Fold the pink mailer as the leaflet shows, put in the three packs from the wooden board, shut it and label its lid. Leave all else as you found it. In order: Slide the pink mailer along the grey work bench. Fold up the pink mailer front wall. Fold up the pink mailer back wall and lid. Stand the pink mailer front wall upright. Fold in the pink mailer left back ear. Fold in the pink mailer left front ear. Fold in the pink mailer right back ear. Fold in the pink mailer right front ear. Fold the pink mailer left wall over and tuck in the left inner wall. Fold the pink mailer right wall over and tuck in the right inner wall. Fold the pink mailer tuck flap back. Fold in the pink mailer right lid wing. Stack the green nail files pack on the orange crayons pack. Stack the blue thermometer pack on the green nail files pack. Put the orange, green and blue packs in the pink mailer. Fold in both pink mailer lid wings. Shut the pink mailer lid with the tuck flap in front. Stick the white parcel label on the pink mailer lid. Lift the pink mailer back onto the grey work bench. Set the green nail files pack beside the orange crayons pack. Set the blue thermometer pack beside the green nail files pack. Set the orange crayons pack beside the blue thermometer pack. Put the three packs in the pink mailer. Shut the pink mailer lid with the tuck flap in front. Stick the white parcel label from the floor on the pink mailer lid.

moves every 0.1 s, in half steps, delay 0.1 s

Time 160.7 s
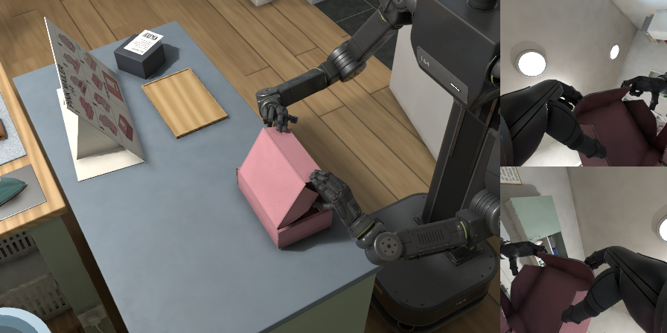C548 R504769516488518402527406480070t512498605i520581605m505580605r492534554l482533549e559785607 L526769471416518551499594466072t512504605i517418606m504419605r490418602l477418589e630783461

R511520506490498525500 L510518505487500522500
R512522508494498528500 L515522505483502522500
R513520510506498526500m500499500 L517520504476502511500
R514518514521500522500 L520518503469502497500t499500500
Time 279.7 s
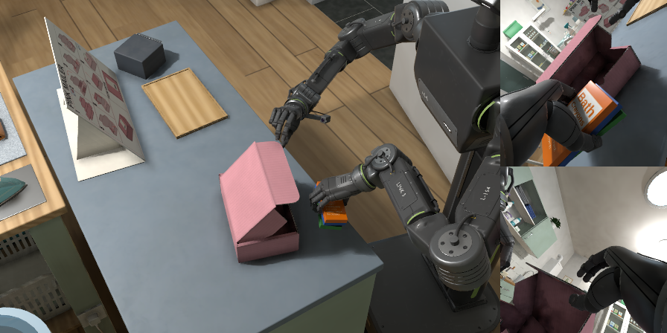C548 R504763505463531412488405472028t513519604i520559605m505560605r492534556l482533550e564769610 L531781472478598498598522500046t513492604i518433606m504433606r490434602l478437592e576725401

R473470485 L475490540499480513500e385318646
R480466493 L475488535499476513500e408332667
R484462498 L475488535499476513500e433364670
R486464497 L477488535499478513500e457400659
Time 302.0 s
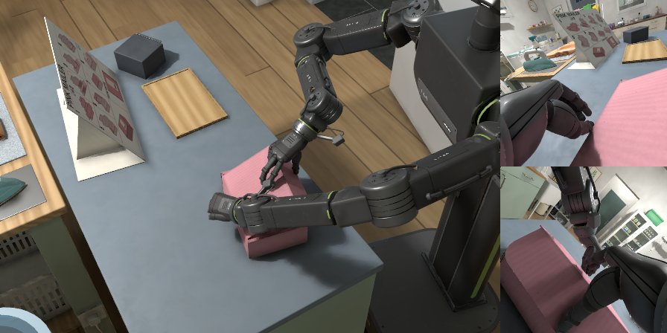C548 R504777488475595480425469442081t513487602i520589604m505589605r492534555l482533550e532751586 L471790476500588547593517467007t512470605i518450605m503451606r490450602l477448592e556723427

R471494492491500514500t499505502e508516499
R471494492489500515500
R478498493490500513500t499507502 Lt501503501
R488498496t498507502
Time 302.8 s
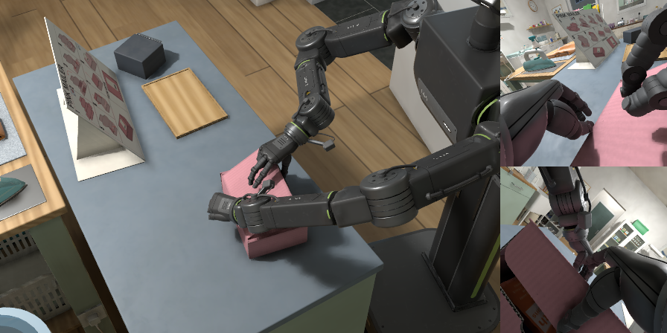C548 R497776486466590473429457445081t513488603i520589604m505589605r492534555l482533550e534754586 L471790476500588547593517467007t512470604i518450605m503451606r490450602l477448592e556723427

hold
Rt499507502 Lt502504501
R502500499t499509502i500497501m500497500
R507502502t500506502i500492501m500492500 Lt503505501
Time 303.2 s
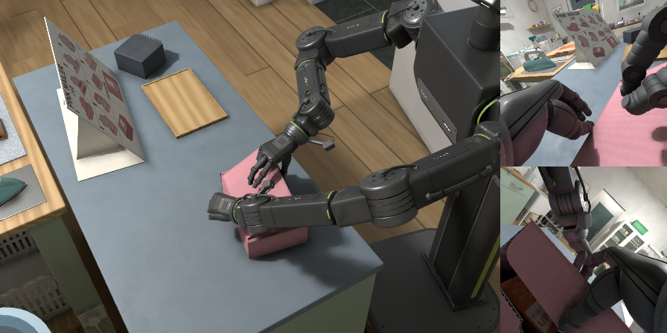C548 R497776486466590473429456445081t513490603i520589604m505589605r492534555l482533550e534754586 L471790476500588547593517467007t512470604i518450605m503451606r490450602l477448592e556723427

R512504504500498500500t500505501i500488501m500488500
R513504506i500489500m500488500
R513506506t500503501i500490500m500489500
R511506506499500503500t500511502i500501500m500501500
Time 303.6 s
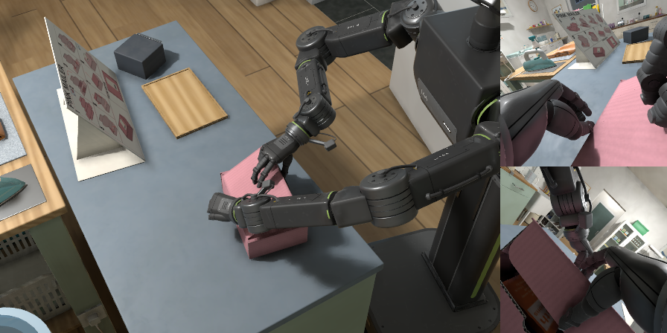C548 R498777486466590473429456445073t513491604i520577606m505578605r492534555l482533550e534755587 L471790476500588547593517467008t513471604i518450605m503451606r490450602l477448592e556723427

R511506506m500503500r500500498l500500499
R509506507499500503500t500515502i499501500m500500499
R508506505499500503500m500497500r500500498l500500498
R508506505497500503500
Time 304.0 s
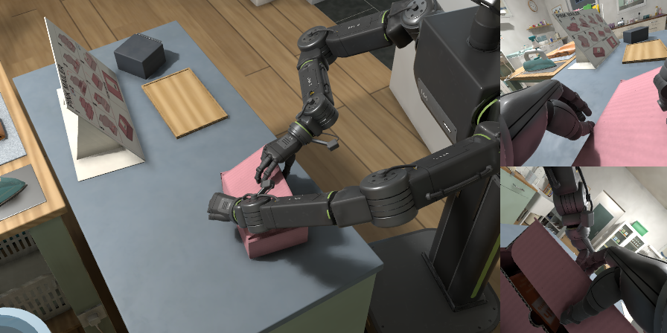C548 R500778488465590473430456445065t513498605i520576606m505575605r492534554l482533549e536756588 L471790476500588547593517467008t513471605i518450605m503451606r490450602l477448592e556723427

R508506505i500499500m500499500r500500499
R508506505497500503500i500499500 Lt501503500
R508506505t499508500
R508506503497500503500
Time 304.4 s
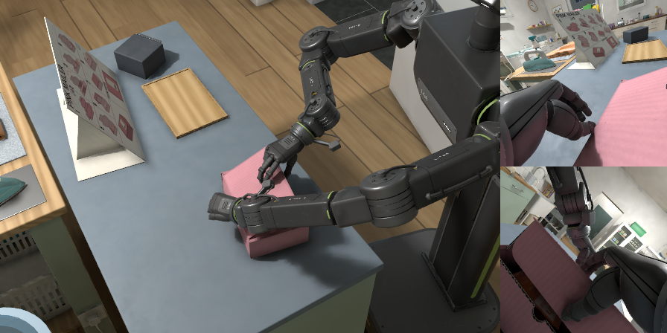C548 R501779488464589472430454445061t514500605i519574606m505574605r492535553l482533548e537757589 L471790476500588547593517467009t514472605i518450605m503451606r490450602l477448592e556723427

R506506504t499507500i500499500m500499500 Lt500502500
R505506502t499507500i500498500
R505504502500500500500t499507500m500498500 Lt499501501
R504504500503500497500t499507500i500498500m500498500
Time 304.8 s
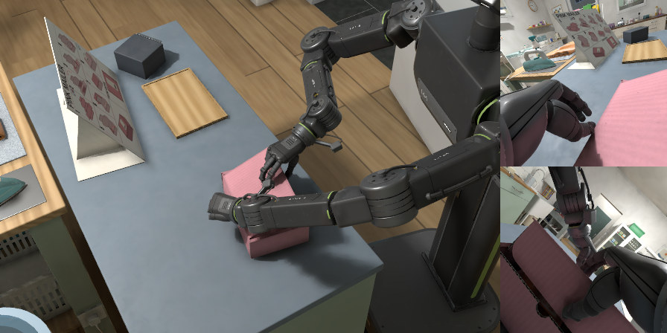C548 R502780489463588471431453446058t514502605i519572606m505573605r492535553l482533548e538758590 L471790476500588547593517467009t514472604i518450605m503451606r490450602l477448592e556723427

R504502500505500496500t499508500m500498500
R504502500504500494500i500498500m500498500
R509504501505500492500i500497500 Lt499500500
R515506501513500484500t499507500m500498500 Lt500499500
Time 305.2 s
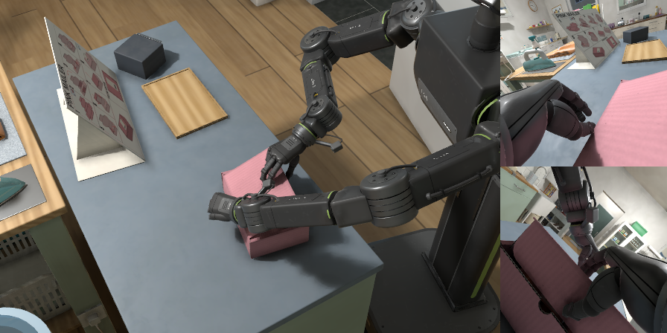C548 R502781489465590472430456445055t514504605i519572606m505571605r492535553l482533548e537757590 L471790476500588547593517467010t513473605i518450605m503451606r490450602l477448592e556723427

R522508502520500475500i500496500 Lt500499500
R524508501525500471500i500495500m500497500 Lt500499500
R523512504524500469500t500505500i500494500m500497500e473472476
R519516504518498476500t500498500i501500500m500501500r500500502l500500501e482480481
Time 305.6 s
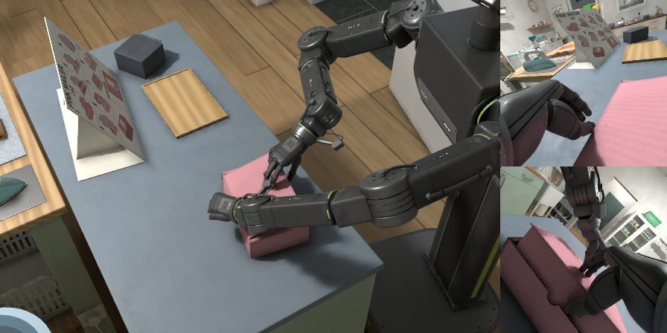C548 R505782490476595481425470441048t513510605i519570606m505570605r492534553l482533547e535755587 L471790476500588547593517467009t513472605i518450605m503451606r490450602l477448592e556723427

R517522504513498484500
R512520504i501502499l500500501
R508514503r500500501l500500501
Rl501500501
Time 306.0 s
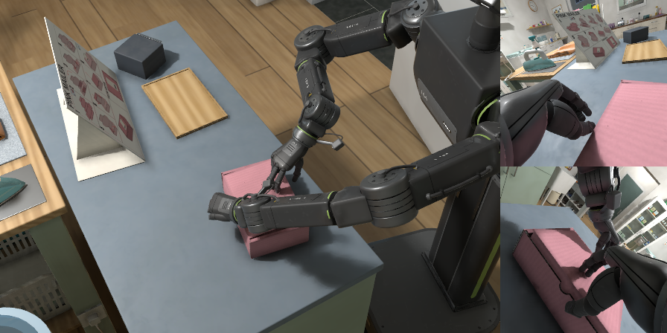C548 R508786490487599490423484439051t513508605i520571605m505572605r492534555l482533549e533753585 L471790476500588547593517467009t513472605i518450605m503451606r490450602l477448592e556723427

Rm501499500
Rm501498500
Rl500500501
R503508501m500497500 L501498502
R503514501 L500500500
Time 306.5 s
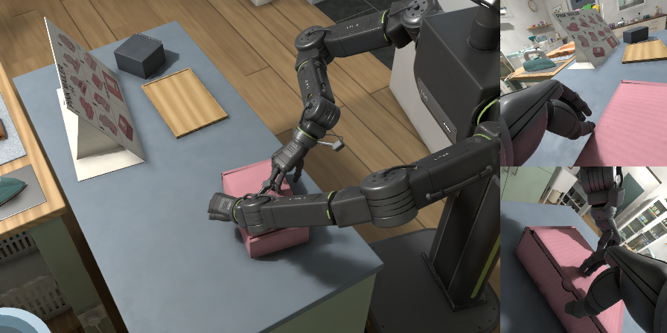C548 R508787491487599490423484439051t513508605i520571605m506572605r492534555l482533550e533753585 L471790476500588547593517467009t513472605i518450605m503451606r490450602l477448592e556723427

R503514501 L500500500
hold
Rm500497500
Ri500500501 L503498501
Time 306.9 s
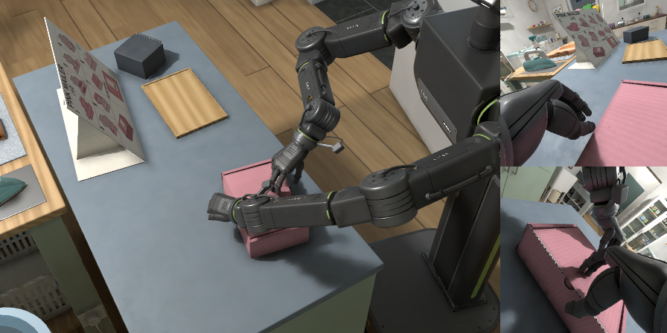C548 R508788491487599490423484439051t513508605i520571605m506572605r492534555l482533550e534754586 L471790476500588547593517467009t513472605i518450605m503451606r490450602l477448592e556724428

hold
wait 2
R505484502m499497501 L497476499
R507468508 L496452495
R509446522502500499500m500499500 L506418489498502501500
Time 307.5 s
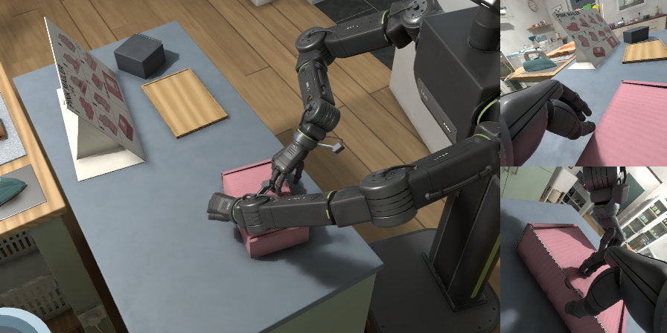C548 R509787491487599490423484439050t513508605i520571606m505569606r492534555l482533550e534754586 L470789476500588547593517467009t513472605i518450605m503451606r490450602l477448592e556721428

R511436541m500502500e490452534 L526398484494504500500
R512434560503500497500e493436554 L560408477484510502500
R510442575504500494500m500502500e503434569 L592436471474516504500
R506456588505498492500e519442581 L612466469465522505500
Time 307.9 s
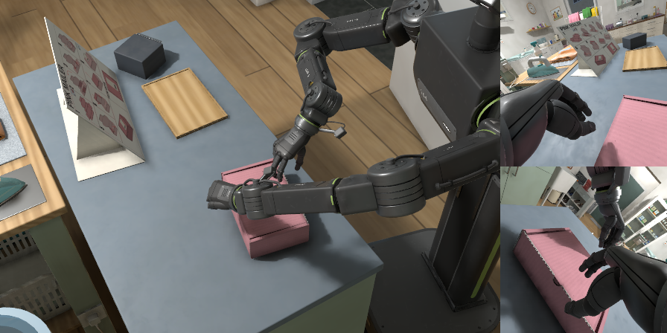C548 R510777498488599491423485439050t513508605i520571606m505570606r492534555l482533550e533745594 L475774473501591542592516464009t513472605i518450605m503451606r490450602l477448592e560704421

R501468596507498491500e531448586 L621484468461526504500
R499480603508498488500 L623492467459528505500
R496484605510498487500 L623494467459528505500e553416486
R497488602510496487500 L619496469460526503500e556436478
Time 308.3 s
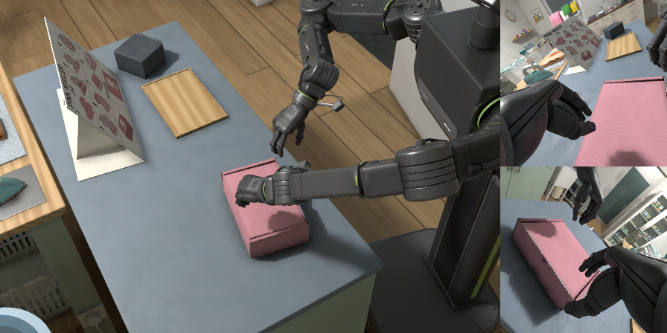C548 R510772515494600494423492437051t513508605i520571606m505571606r492534555l482533550e539736609 L495771467501598521585510448009t513472605i518450605m503451606r490450602l477448592e570687417

R496490596511496489500 L611496470464526501500e555458470
R497492570508498493500 L580498475473520502500e542478471
R498494539 L545498484
hold
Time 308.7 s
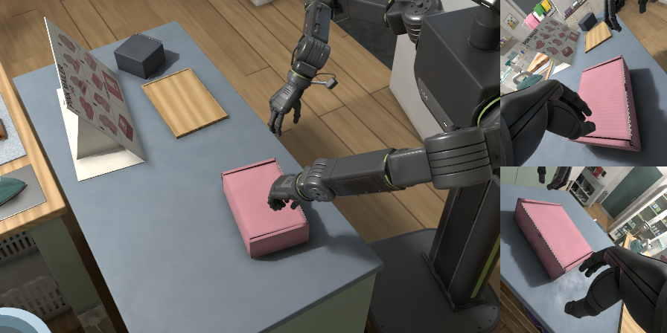C548 R510771529499600499423499436051t513508605i520571606m505571606r492534555l482533550e547731618 L511770462500600502577501436009t513472605i518450605m503451606r490450602l477448592e578681413

hold
hold
hold
hold
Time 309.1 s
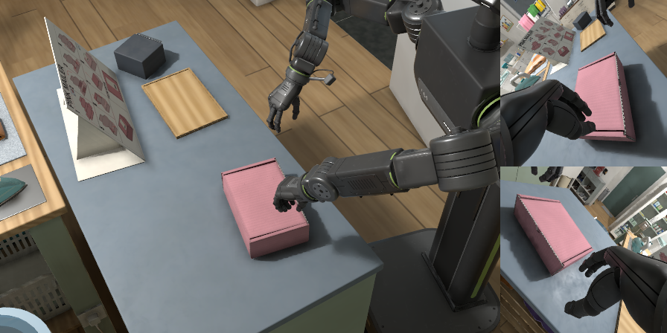C548 R509771530500600500423500436051t513508605i520571606m505571606r492534555l482533550e547731619 L512771461500600501576500435009t513472605i518450605m503451606r490450602l477448592e578681412

hold
hold
hold
R504498499 B499500499
B493497491
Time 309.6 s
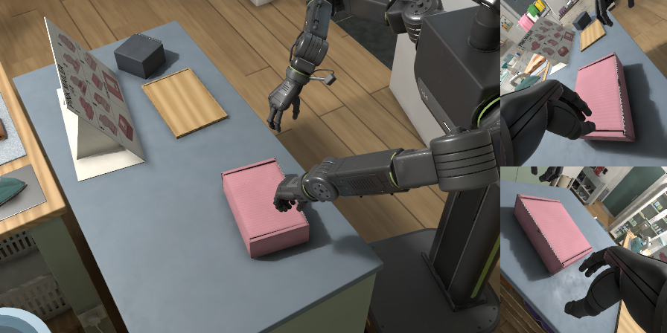C548 R510771530500600500423500436051t513508605i520571606m505571606r492534555l482533550e547731619 L512771461500600501576500435009t513472605i518450605m503451606r490450602l477448592e578681412

L504498500 B484493477
B473490462
B463487449
B455484439
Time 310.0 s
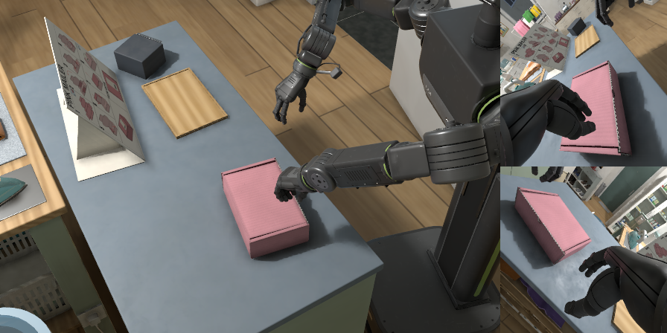C548 R516771541500600500419501441051t513508605i520571606m505571606r492534555l482533550e560731628 L514771472501600501572500431009t513472605i518450605m503451606r490450602l477448592e577681420

B450482432
B448482429
B449483430
B453484435
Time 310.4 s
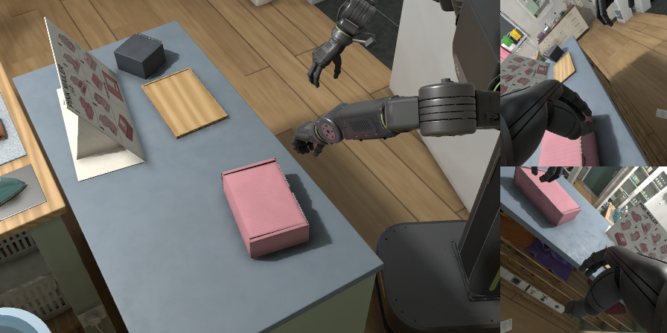C548 R547771580500600500408500460051t513508605i520571606m505571606r492534555l482533550e614731656 L530770513501600500555500416009t513472605i518450605m503451606r490450602l477448592e579681450

R500500494 B458485443
B466487453
B476491466
B487495482
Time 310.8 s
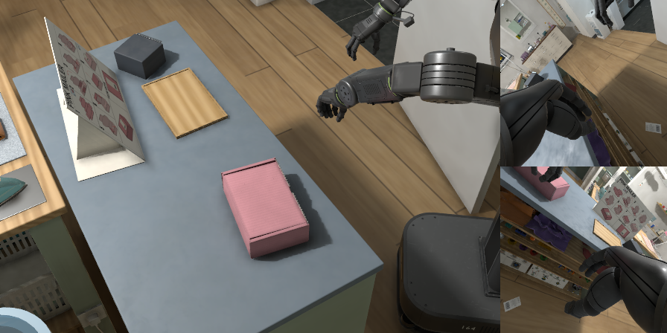C548 R574771602500600500403500476051t513508605i520571606m505571606r492534555l482533550e647731665 L546770539500600500540500409009t513472605i518450605m503451606r490450602l477448592e583682467

hold
hold
hold
hold
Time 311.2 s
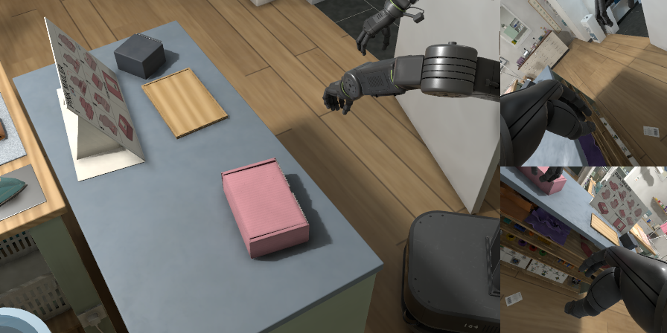C548 R576771604500600500403500478051t513508605i520571606m505571606r492534555l482533550e650731666 L547771541501600500539500408009t513472605i518450605m503451606r490450602l477448592e584682468

hold
hold
hold
hold
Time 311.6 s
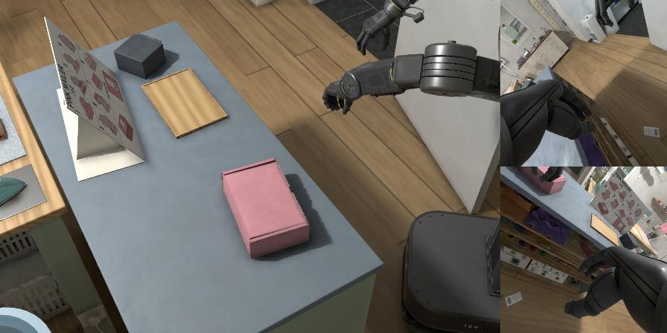C548 R577771604500600500403500478051t513508605i520571606m505571606r492534555l482533550e650731666 L548770541501600500539500408009t513472605i518450605m503451606r490450602l477448592e584681468

hold
hold
hold
hold
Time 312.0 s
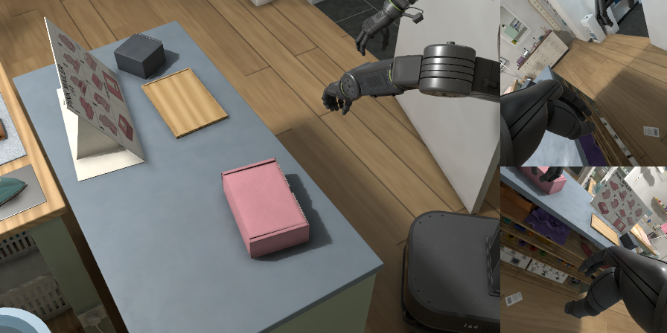C548 R576771604500600500403500478051t513508605i520571606m505571606r492534555l482533550e650731666 L547771541501600500539500408009t513472605i518450605m503451606r490450602l477448592e584681468

R502502499 L502502499
R501508497e497510499 L502508499e497514499
R501516497e497520499 L502516499e497522499
R502524499e497528499 L502524499e499530498
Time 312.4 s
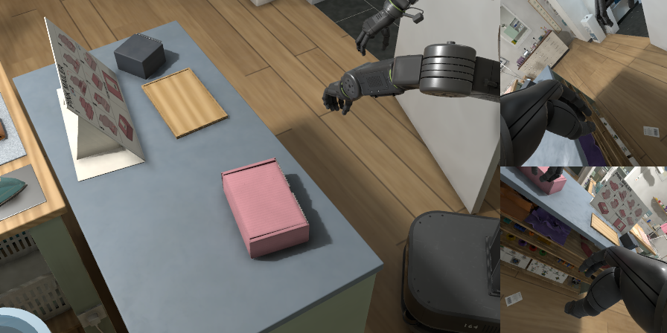C548 R576772604500600500403500478051t513508605i520571606m505571606r492534555l482533550e650732666 L547772541501600500539500408009t513472605i518450605m503451606r490450602l477448592e584682468

R502532499e497536499 L502532499e499538498
R502540499e498542501 L502540499e499546498
R502548499e497550499 L502548499e497552499
R502556499e499554498 L501556497e496556501
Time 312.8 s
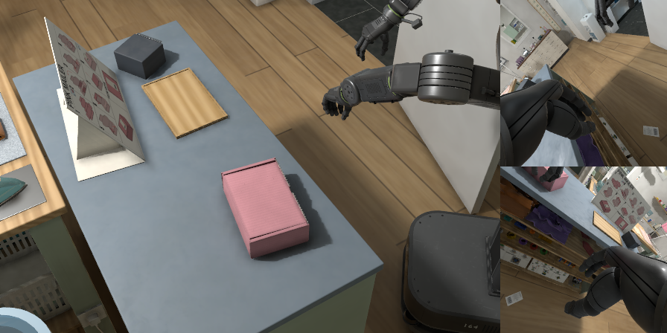C548 R577778604500600500403500478051t513508605i520571606m505571606r492534555l482533550e650739666 L547778541501600500539500408009t513472605i518450605m503451606r490450602l477448592e584689468

R502562499e499556498 L503562497e494558507
R501560497e499556498 L504560499e496556506
R501554497e497554499 L504556499e497556503
R501552497e497554499 L502554499e498556501
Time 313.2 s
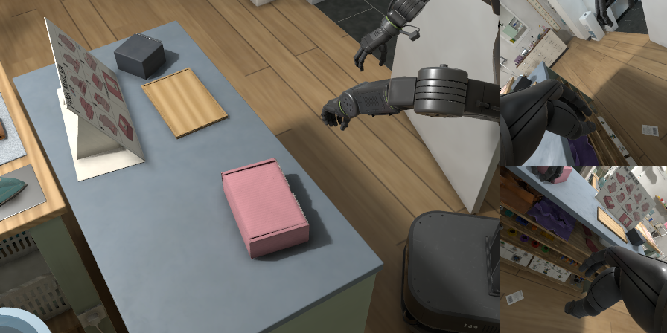C548 R576788604500600500403500478051t513508605i520571606m505571606r492534555l482533550e650748666 L547788541501600500539500408009t513472605i518450605m503451606r490450602l477448592e583698469

R504552499e498554501 L502552499e497558499
R502552499e500554500 L502552499e497558499
R502550499e498552501 L502548499e499556498
R502552499e497554499 L502554499e498556501
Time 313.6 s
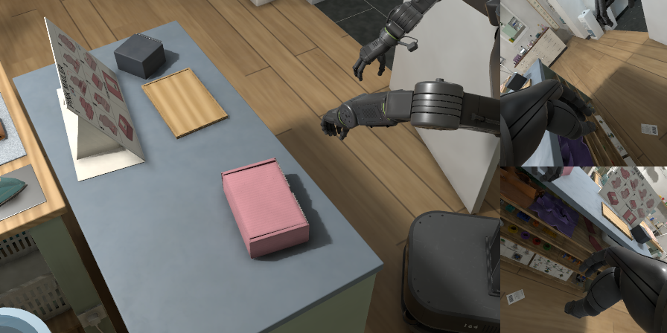C548 R577797604500600500403500478051t513508605i520571606m505571606r492534555l482533550e650757666 L547797541501600500539500408009t513472605i518450605m503451606r490450602l477448592e583707469

R502552499e497554499 L502552499e499556498
R502554499e497556499 L501554497e497558499
R502552499e497554499 L501552497e499556498
R501552497e497556499 L504554499e497558499
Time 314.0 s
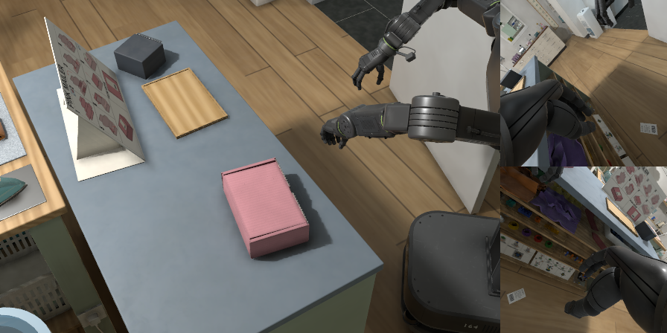C548 R577806604500600500403500478051t513508605i520571606m505571606r492534555l482533550e650766666 L547806541501600500539500408009t513472605i518450605m503451606r490450602l477448592e583717469

R501552497e497556499 L504552499e497556499
R502550499e497554499 L502550499e498554501
R502550499e498552501 L502550499e497554499
R502550499e498552501 L502550499e498554501
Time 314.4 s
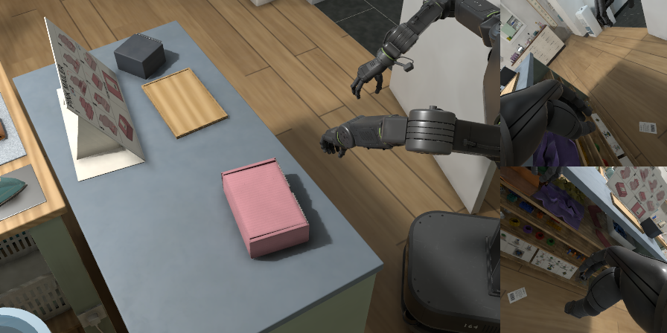C548 R576815604500600500403500478051t513508605i520571606m505571606r492534555l482533550e650775666 L547815541501600500539500408009t513472605i518450605m503451606r490450602l477448592e583725469

R502550499e497552499 L502550499e499556498
R502552499e497554499 L502552499e497558499
R502552499e497554499 L502552499e497556499
R502552499e497552499 L502552499e498554501
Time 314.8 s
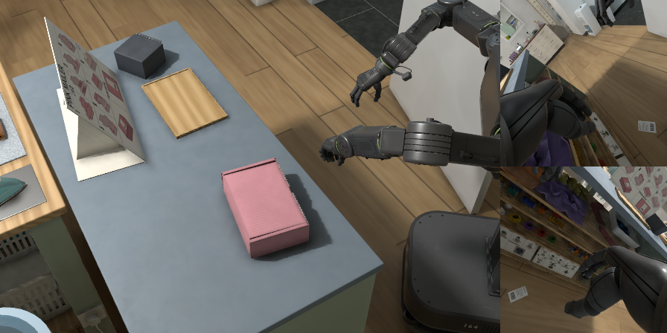C548 R577824604500600500403500478051t513508605i520571606m505571606r492534555l482533550e650784666 L547824541501600500539500408009t513472605i518450605m503451606r490450602l477448592e583735469

R501550497e497552499 L502550499e499554498
R501548497e497552499 L502548499e499554498
R501548497e497552499 L502548499e499554498
R502550499e500552500 L501550497e497554499
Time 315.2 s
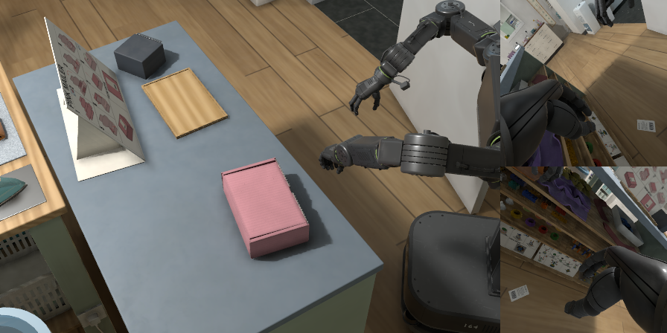C548 R576833604500600500403500478051t513508605i520571606m505571606r492534555l482533550e650793666 L547833541501600500539500408009t513472605i518450605m503451606r490450602l477448592e583743469

R502546499e500550500 L501548497e499552498
R502548499e500550500 L502548499e499552498
R502550499e498552501 L502550499e498554501
R502552499e498554501 L502552499e498556501
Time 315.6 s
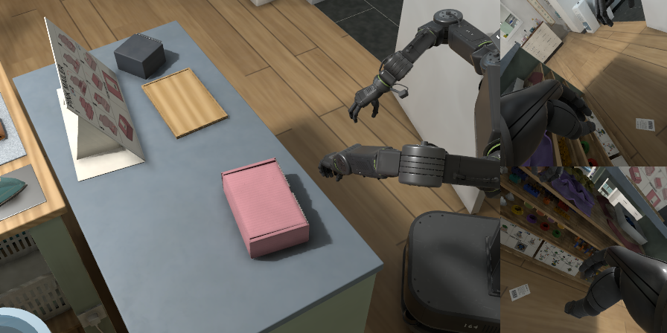C548 R577840604500600500403500478051t513508605i520571606m505571606r492534555l482533550e650799666 L547840541501600500539500408009t513472605i518450605m503451606r490450602l477448592e583750468

R502552499e497554499 L502552499e499556498
R502552499e497554499 L502552499e497556499
R502550499e497552499 L502550499e497554499
R502548499e497550499 L502548499e499552498
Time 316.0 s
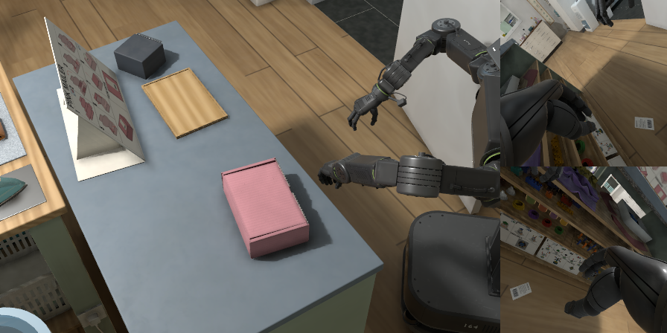C548 R577851604500600500403500478051t513508605i520571606m505571606r492534555l482533550e650811666 L548850541501600500539500408009t513472605i518450605m503451606r490450602l477448592e583761469

R502550499e497552499 L502550499e500554500
R502552499e497556499 L502552499e500556500
R500554500e497556499 L502554499e499558498
R499552498e497556499 L502552499e499558498
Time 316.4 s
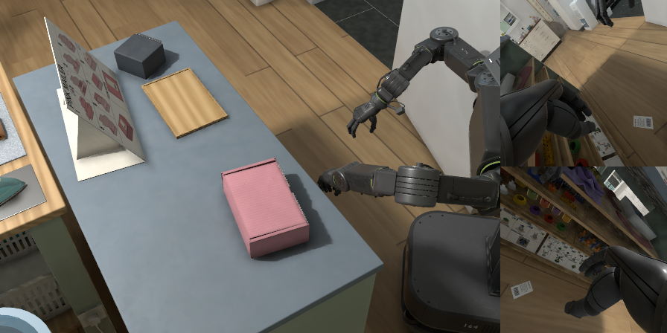C548 R577859604500600500403500478051t513508605i520571606m505571606r492534555l482533550e650820666 L548859541501600500539500408009t513472605i518450605m503451606r490450602l477448592e583770469

R501548497e497554499 L502550499e499556498
R502542499e497550499 L502544499e500554496
R502536499e498544501 L502536499e502546495
R502528499e498534501 L502526499e500536496
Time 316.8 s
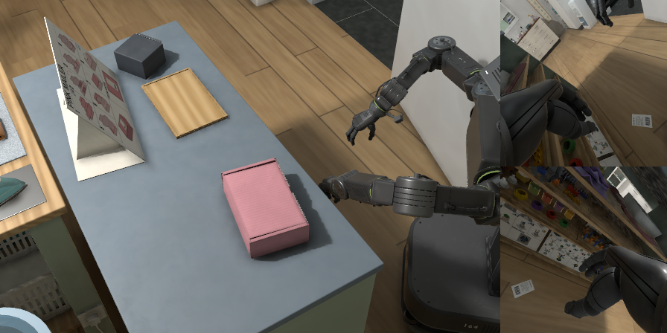C548 R577868604500600500403500478051t513508605i520571606m505571606r492534555l482533550e650828666 L548868541501600500539500408009t513472605i518450605m503451606r490450602l477448592e584778468

R502518499e497522499 L502518499e499524498
hold
hold
hold
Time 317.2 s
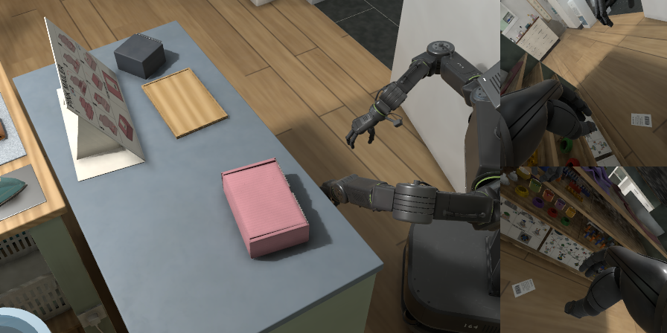C548 R577871604500600500403500478051t513508605i520571606m505571606r492534555l482533550e650831666 L548870541501600500539500408009t513472605i518450605m503451606r490450602l477448592e584781468

hold
R502502499
R502506499e497508499 L500506500e498510501
R502514499e497516499 L500514500e498518501
R500522500e497524499 L501522497e499528498
